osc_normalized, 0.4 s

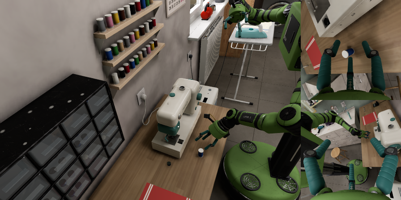R 353 -62 528, -6 91 -41, 99 11 10, 102. L 454 345 66, 59 18 -79, -12 -94 -31, 63. Camera 427 1023 913, 31 -71 -63, -94 -32 -11

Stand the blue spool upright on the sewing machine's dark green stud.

[0.000, 0.000, 0.000, 0.000, 0.000, 0.000, -1.00, 0.068, 0.198, 0.025, 0.000, 0.000, 0.000, -0.24]
